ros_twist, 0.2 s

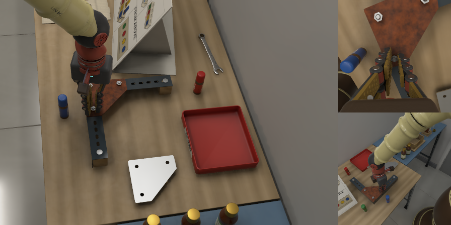R 390 443 65, 0 1 -100, 99 11 0, 11. Camera 634 -288 1079, -4 60 -80, 97 20 11

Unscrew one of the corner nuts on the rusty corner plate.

twist: {linear: {x: 0.000, y: 0.000, z: 0.000}, angular: {x: -0.02, y: -0.02, z: 1.97}}
gripper: {position: 0.000}
